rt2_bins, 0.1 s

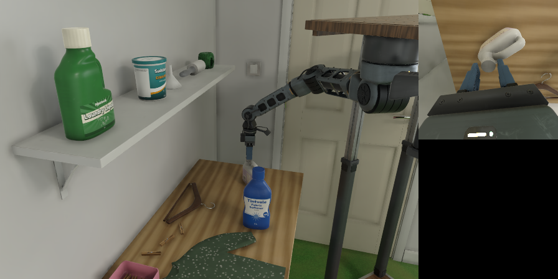R 355 -639 148, 0 0 -100, 51 86 0, 41. Camera 1202 634 873, -40 -83 -39, -90 44 -2

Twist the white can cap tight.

0 128 128 128 127 127 156 145
